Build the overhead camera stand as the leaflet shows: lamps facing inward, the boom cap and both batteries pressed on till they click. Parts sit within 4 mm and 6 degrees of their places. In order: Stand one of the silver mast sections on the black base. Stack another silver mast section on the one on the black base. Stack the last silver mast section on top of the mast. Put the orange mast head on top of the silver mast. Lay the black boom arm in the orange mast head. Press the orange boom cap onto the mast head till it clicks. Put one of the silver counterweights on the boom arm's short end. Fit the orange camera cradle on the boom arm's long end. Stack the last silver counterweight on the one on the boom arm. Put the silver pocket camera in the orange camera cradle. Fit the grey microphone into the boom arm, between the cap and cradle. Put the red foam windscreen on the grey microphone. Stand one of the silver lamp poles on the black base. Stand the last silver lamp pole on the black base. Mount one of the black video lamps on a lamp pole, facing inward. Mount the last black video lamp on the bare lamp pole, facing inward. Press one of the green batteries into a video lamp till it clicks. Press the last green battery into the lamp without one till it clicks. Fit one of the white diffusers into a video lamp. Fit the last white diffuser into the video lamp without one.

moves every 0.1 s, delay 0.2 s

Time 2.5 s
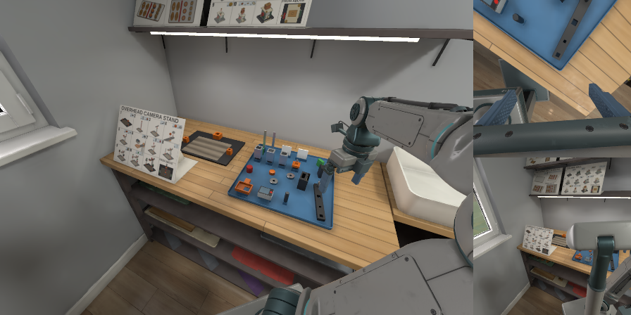C537 R582598347501600500596499529110e562529261

hold
R500498500
R500494500e500494500
R500488500e500487500
R500482500e500481500
R500477500e500479500
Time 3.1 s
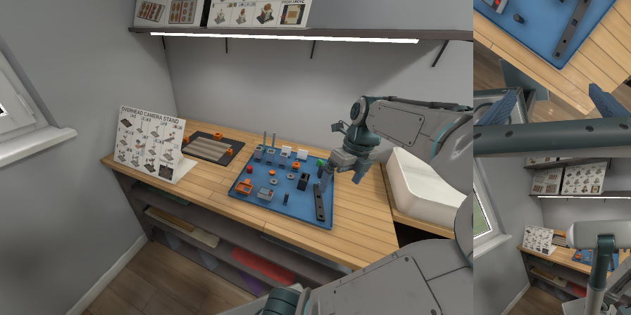C537 R582598347501600501596499529110e562530261

R500473500e499478500
R500475500e499479500
R500479500e500480500
R500481500e500480500
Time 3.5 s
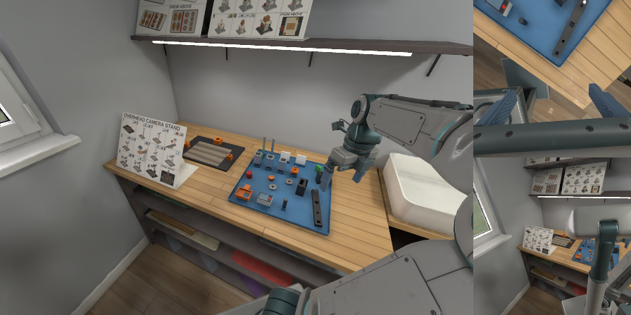C537 R582596347501600501596499529110e562529261

R500481500e500480500
R500481500e500480500
R500480500e500480500
R500480500e500480500
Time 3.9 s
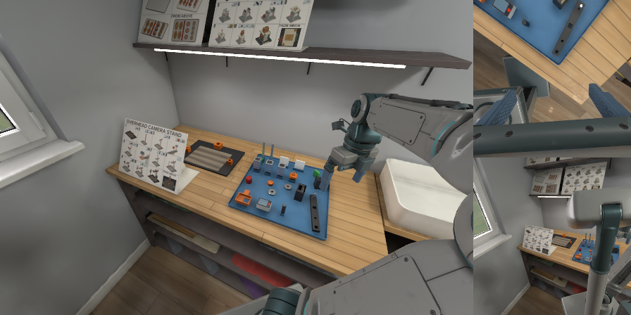C537 R582597347501600501596499529110e562528261

R500480500e500480500
R500481500e500480500
R500480500e500480500
R500481500e500480500
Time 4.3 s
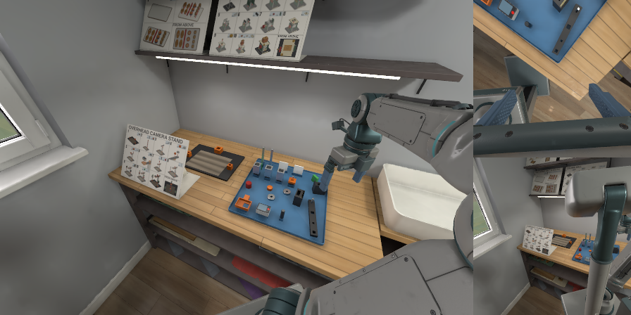C537 R582597347501600501596499529110e562528261

R500481500e500480500
R500482500e500480500
R500485500e501480500
R500490500e501485500
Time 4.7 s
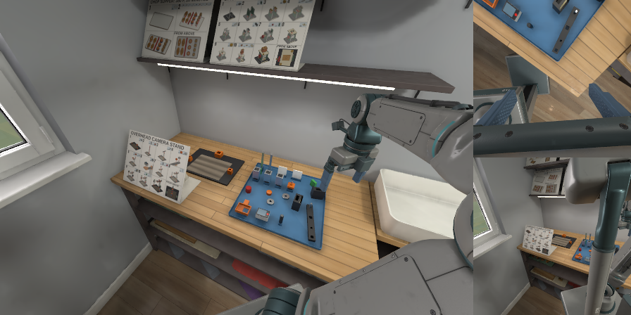C537 R582597347501600501596499529110e562528261

R500496500
hold
hold
hold
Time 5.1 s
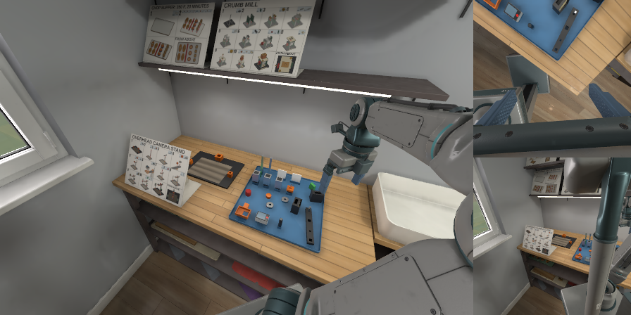C537 R582599347501600500596499529110e562529261

hold
B500500501
B500500505
B500500513
B500500522
R499500500 B500500530
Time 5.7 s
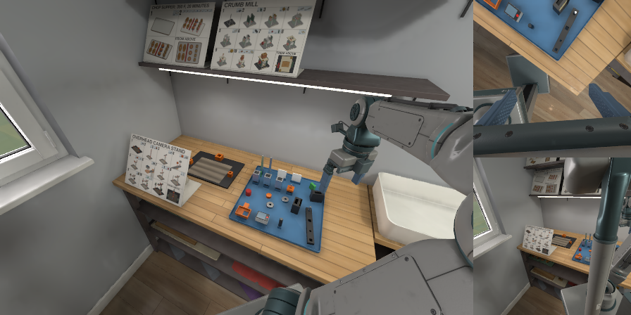C537 R582598347501600500596499529110e562529261

B500500537
B500500545
B500500551
B500500557
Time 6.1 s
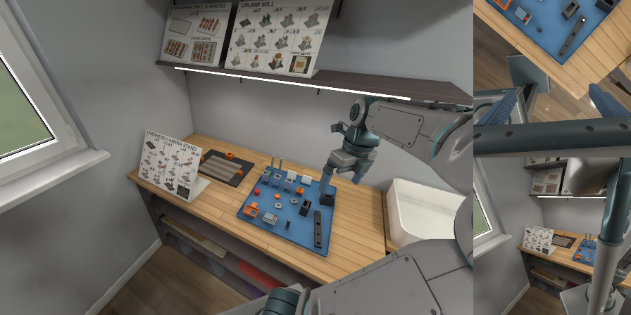C537 R582598347501600501596499529110e562529261

B500500562
R499499501 B500500567
B500500572
B500500576
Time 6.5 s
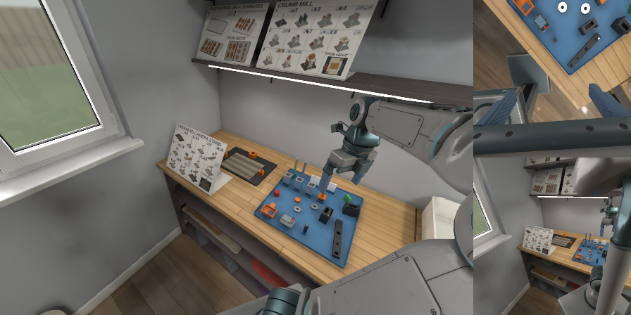C537 R582598347501600500596499529110e562528262

B500500579
B500500582
B500500583
B500500584
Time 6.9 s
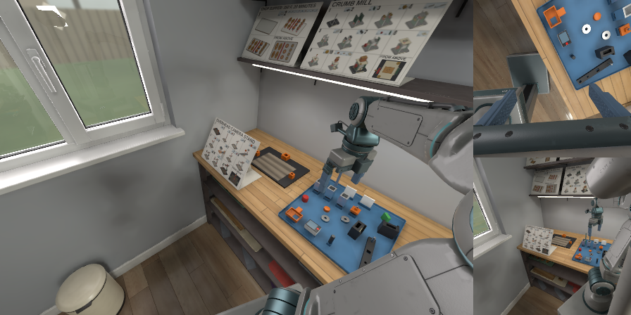C537 R582598347501600500596499529110e562528261

B500500584
B500500583
B500500581
B500500578
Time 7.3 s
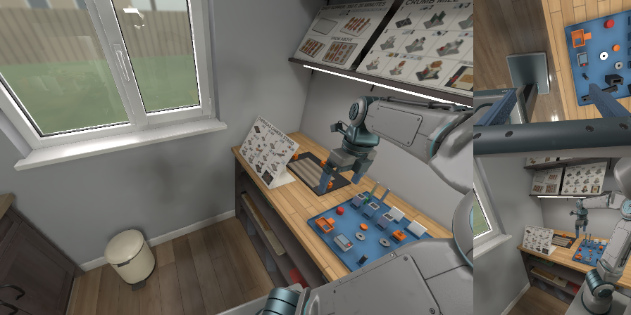C537 R582598347501600500596499529110e562528262

B500500575
B500500571
B500500566
B500500561
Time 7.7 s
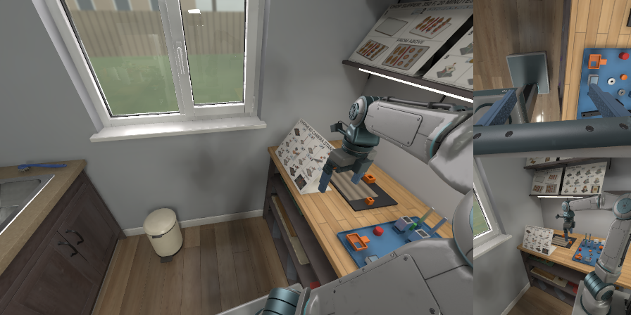C537 R582598347501600500596499529110e562528262

B500500555
B500500548
B500500541
R501500499 B500500534
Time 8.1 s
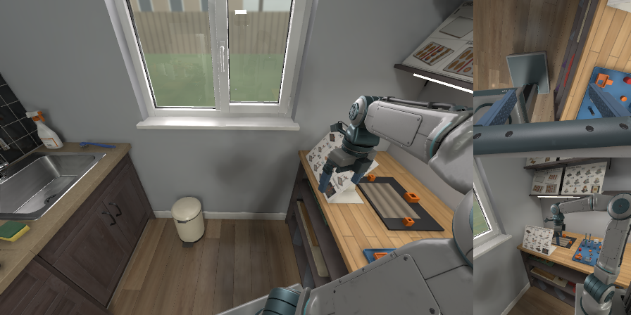C537 R582598347501600500596499529110e562528262

B500500526
B500500518
B500500510
B502500503
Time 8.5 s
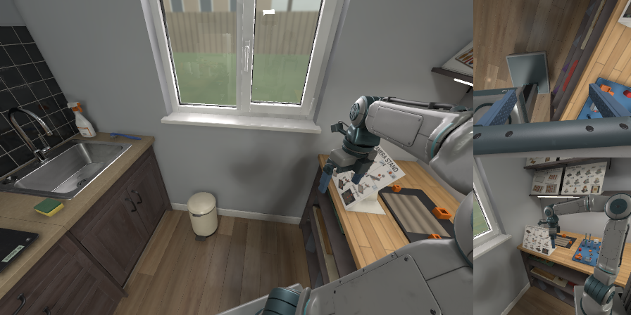C537 R582598347501600500596499529110e562528261

B509500500
B521500499
B534500499
B545500500
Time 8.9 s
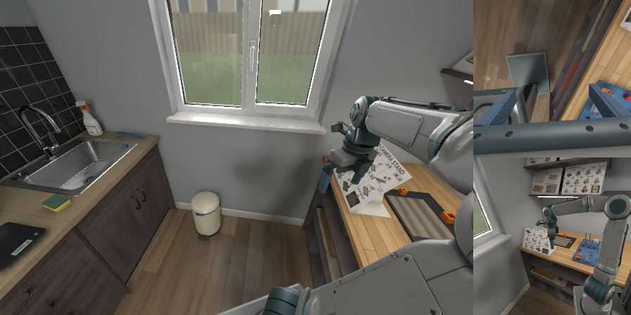C537 R582598347501600501596499529110e561529263

B554500500
B560500500
B562500500
B562500500
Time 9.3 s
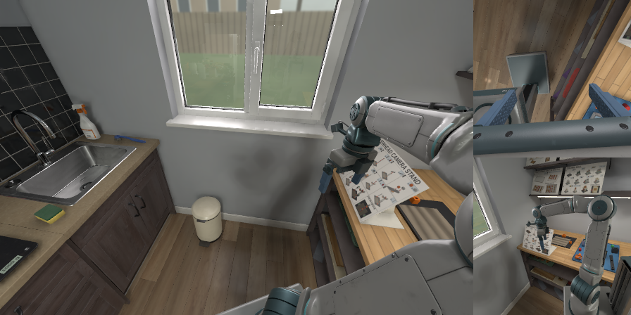C537 R582598347501600501596499529110e561529264

R501500499 B561500500
B556500500
B548500501
B538500501
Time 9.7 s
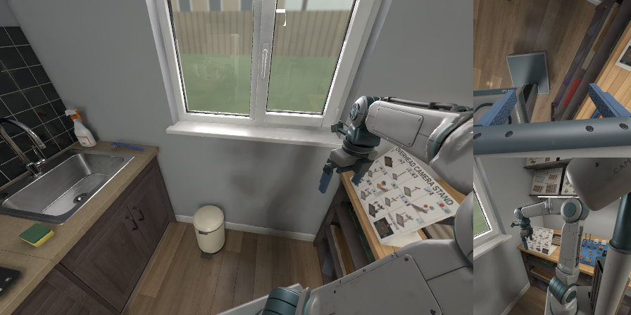C537 R582598346501600500596499529110e561529263

B527500500
B514500500
B504500498
B501500493
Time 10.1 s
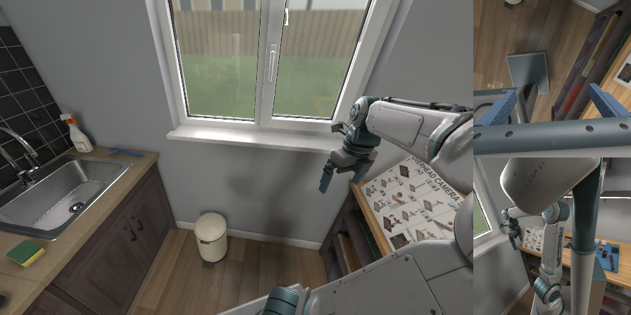C537 R582598346501600500596499529110e562529261

B502500486
B504500478
B505500471
B506500464
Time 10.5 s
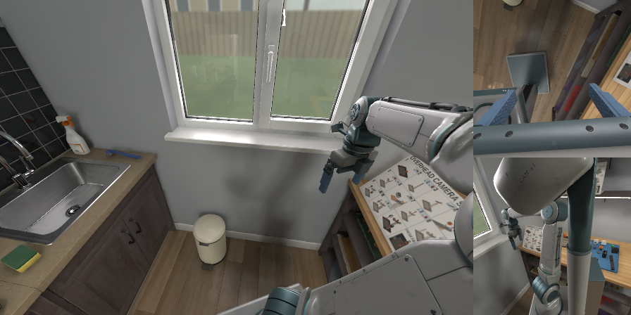C537 R582598346501600500596499529110e562529261

B508500457
B509500451
B510500446
R501500500 B511499441
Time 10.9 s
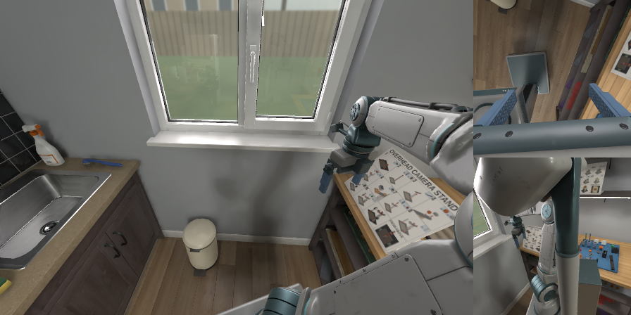C537 R582598347501600501596499529110e562529261

B512499436
R500500500 B513499431
B513499427
B514499423
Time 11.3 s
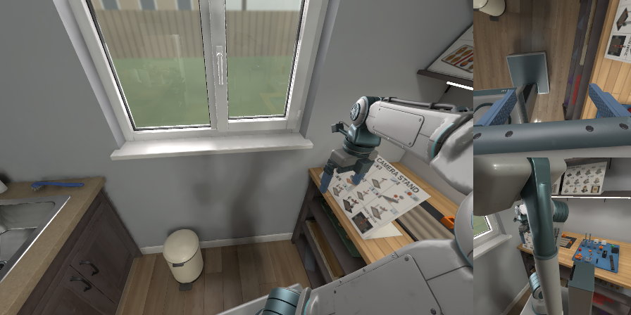C537 R582598347501600500596499529110e562529261

R501500500 B515499421
B515499419
B515499417
B515499415
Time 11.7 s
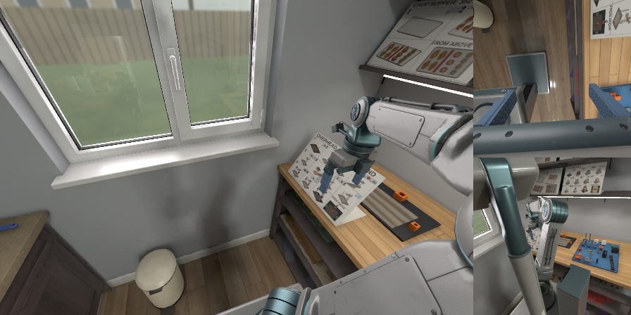C537 R583598346501600500596499529110e562529261

B515498415
B516498415
B516498417
B515499420
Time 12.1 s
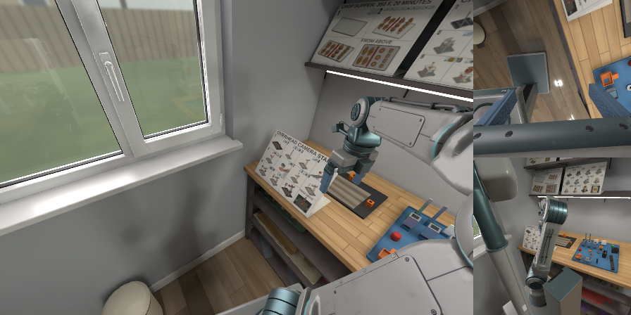C537 R583598346501600500596499529110e562529261

B514499422
B514499424
B513499427
B513499432
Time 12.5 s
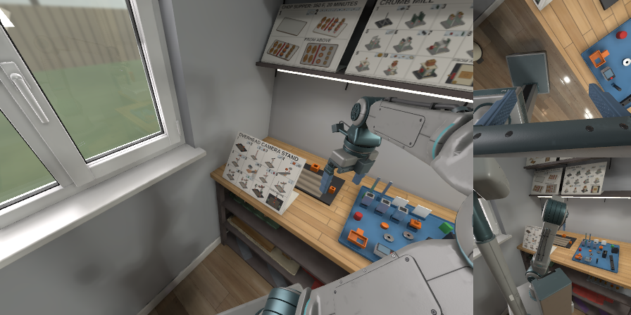C537 R583598346501600501596499529110e562529261

B512499437
B511499442
B510499447
B509499453
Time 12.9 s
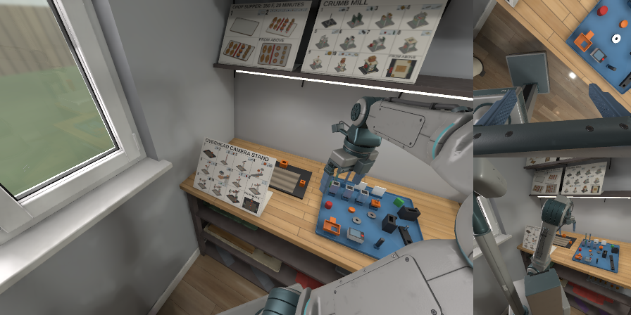C537 R583598346501600500596499529110e562529261

R499500500 B507499459
B506499466
B505499472
B504499479
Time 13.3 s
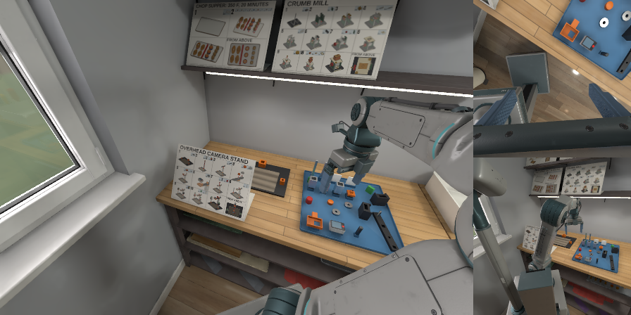C537 R582598346501600500596499529110e562529261

B502499486
R499500500 B501499493
B502499494
B507499485
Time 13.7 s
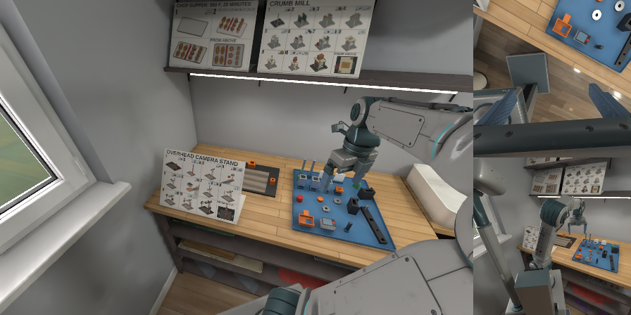C537 R582598346501600500596499529110e562529261

R500500501 B514499470
R501500501 B521498457
B526498449
B529498443
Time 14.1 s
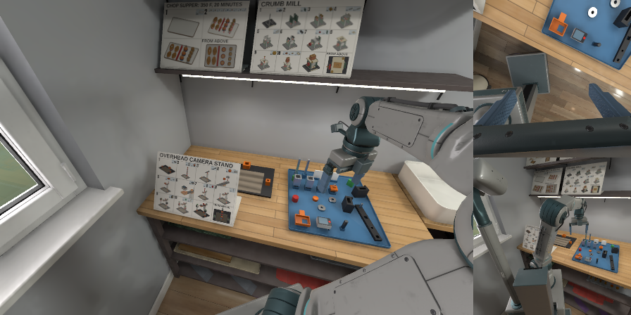C537 R582598347501600501596499529110e562528262

B532498437
R501500500 B534497431
B534497430
B533498433
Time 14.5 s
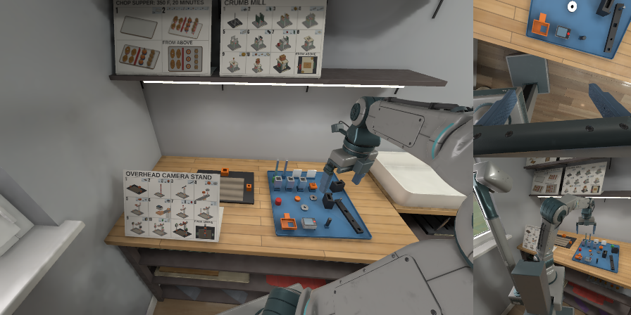C537 R582598346501600501596499529110e562529262

B530498438
B526498444
R500500500 B522498454
B516499468
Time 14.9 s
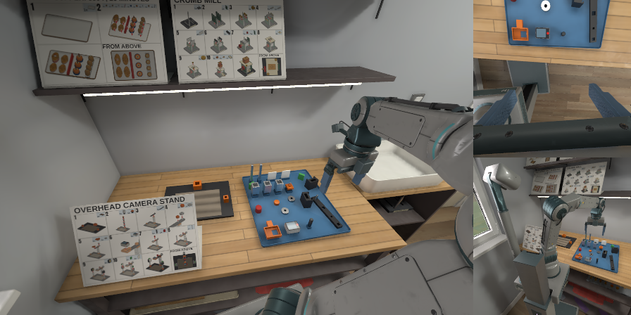C537 R583598346501600500596499529110e562529261

R499500500 B509499482
B503499493
hold
hold
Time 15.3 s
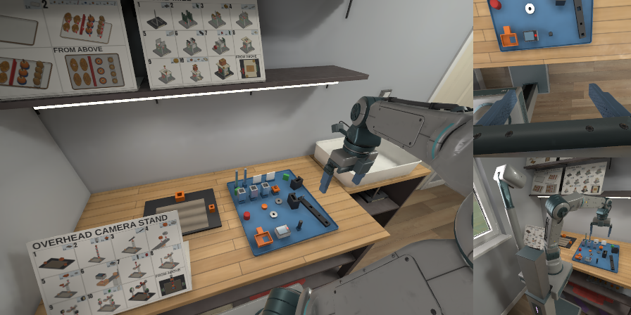C537 R582598346501600500596499529110e562529261

hold
R499498501 B500500500
R497489502
R493483506500500500492
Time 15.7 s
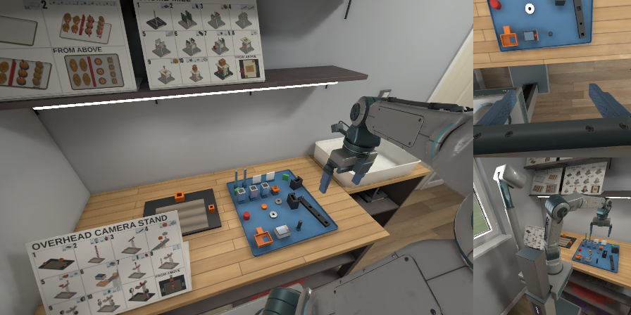C537 R582598346501600500596499529110e562528261

R482498516
R471519527500500500494
R465529532499500500500e492497533
R465530532500500500492e512505531
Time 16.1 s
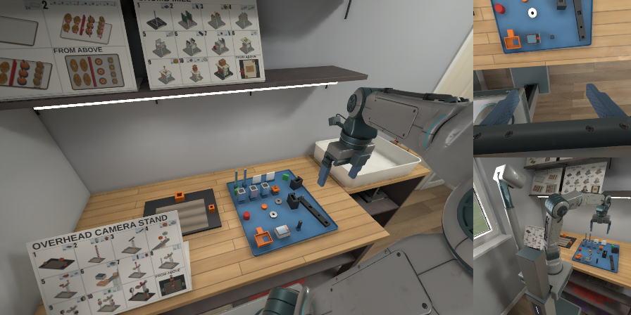C537 R577596352501600501596499529095e558527268

R466533532e524511533
R465535533500500501494
R462535534
R461535534500499500493
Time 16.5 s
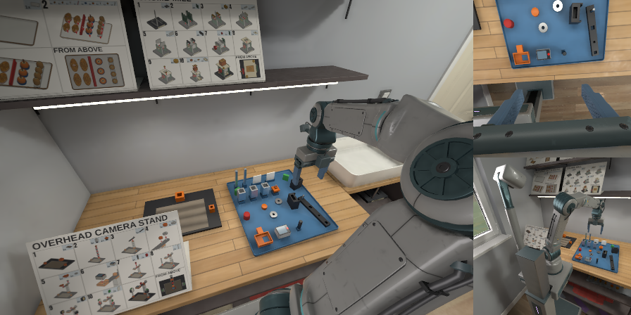C537 R561610366501600500596499529081e565530283

R463535534
R463535534501500500493
R462535534
R462535533500500500493
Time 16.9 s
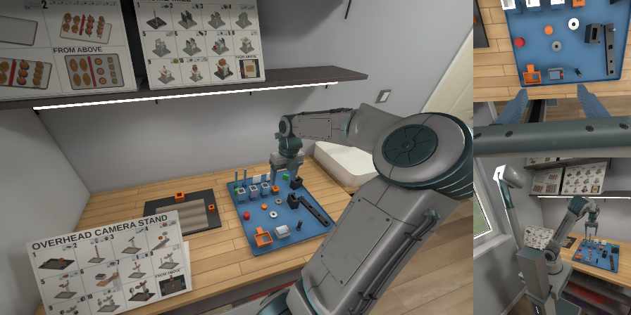C537 R545625380500600500595500530067e569539304

R463535534
R463535534501499500493
R463535533
R463535533501500500495
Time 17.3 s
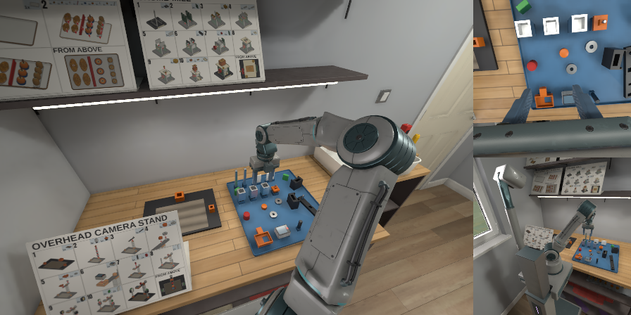C537 R527641397500600499595500530054e566551326

R467537529e485537540
R474540524e490537534
R485536514e497532524
R494529505e505525514
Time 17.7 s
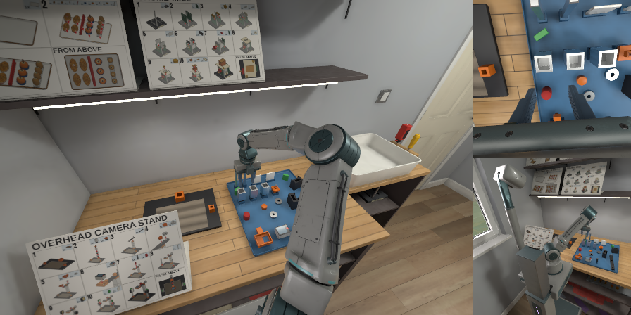C537 R514655408500600500595500530049e560566343

R499517501e506516507
Re503506502
R500501500
hold
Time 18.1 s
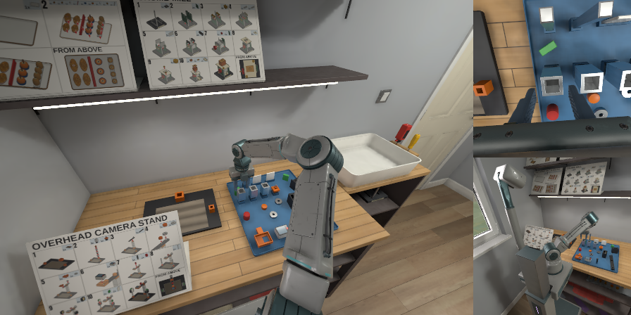C537 R511665411500600500595500530049e561573347

hold
R500509501500499500500
R499520502
R499525502
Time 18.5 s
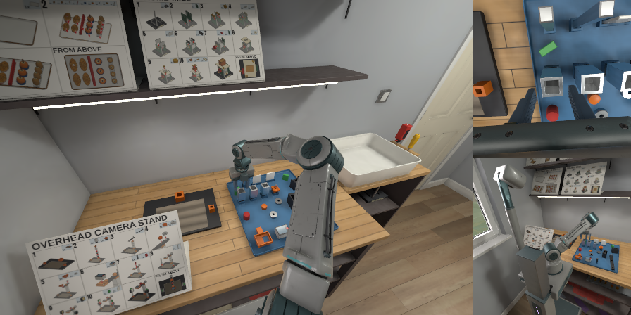C537 R512666411500600500595500530049e561574348

R500523501
R501515500
hold
hold
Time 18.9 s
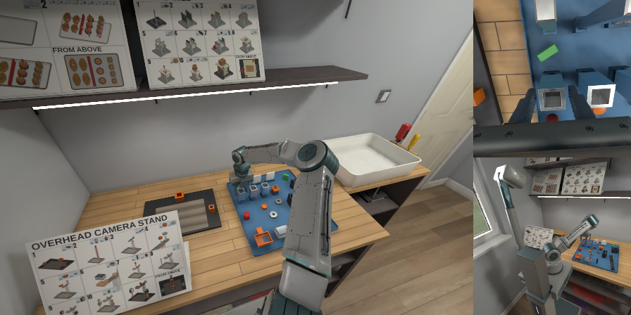C537 R512675412500600500595500531049e561579350

R500499499500500501460
R500500500500500501460
R500500500500500500462
hold
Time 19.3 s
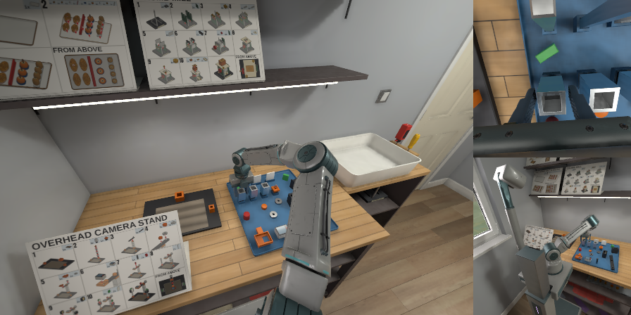C537 R512676412500600500595500531035e561579350

hold
hold
R500487500
R499472501
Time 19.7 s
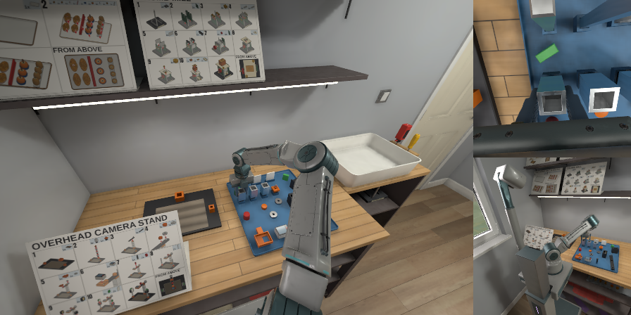C537 R512676412500600500595500531036e561579350

R494459501
R486455501
R467465501
R449480502
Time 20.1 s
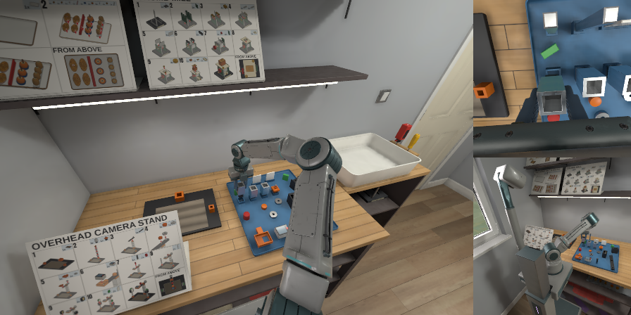C537 R509660412500600500595500531036e559572347

R439491502500501499500e456502513
R437494502e457511515
R437495501e459519516
R438496502
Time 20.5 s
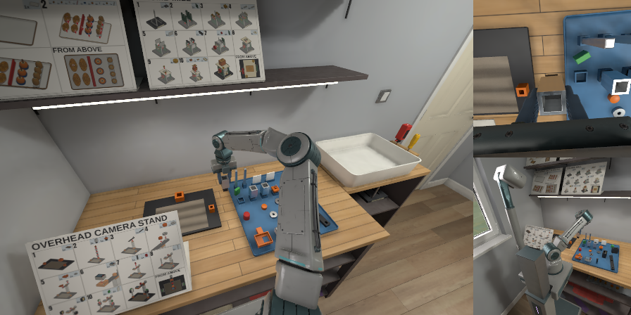C537 R481654413500600500595500530036e543574352

R437496502500501500500
R439496501e452525509
R455497501e472534510
R473499500501499501500e489543514
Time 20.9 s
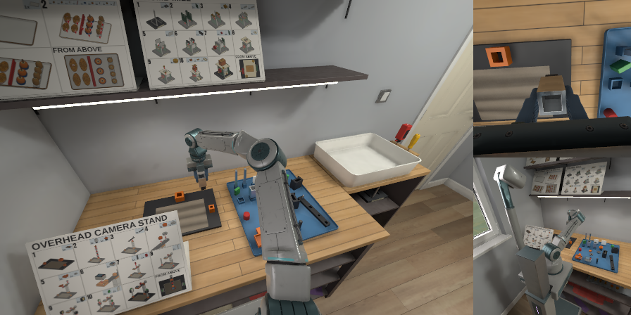C537 R457652413500600499596500529036e523583357

R486498501501500501500e499550513
R495498503e500536508
R500499502500501500500e499514503
hold
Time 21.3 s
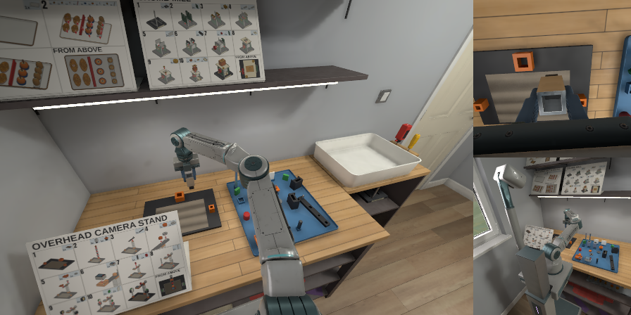C537 R449652414500600500596500529036e519601362

hold
hold
R500500500
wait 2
R507493490e515486498
R516486479e529471496
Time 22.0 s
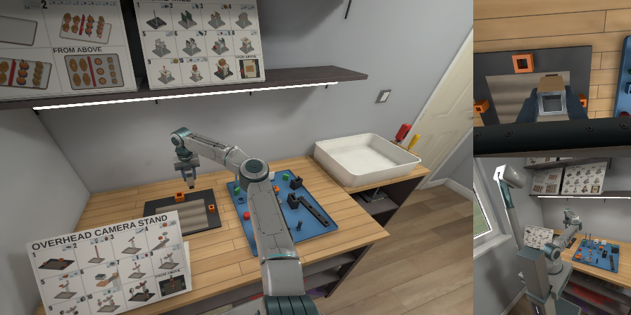C537 R449652414500600500596500529036e519602362

R524479469e539465493
R528475463e544467490
R530473459e546472488
R532472457
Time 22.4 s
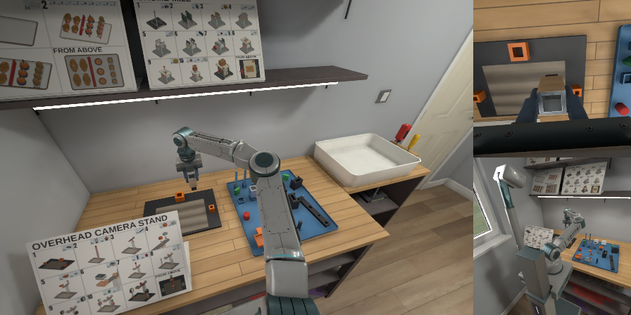C537 R456646404500600501596500529036e535589359

R533472457
R532472457
R532471457e540478478
R532471456500500500500e539481476
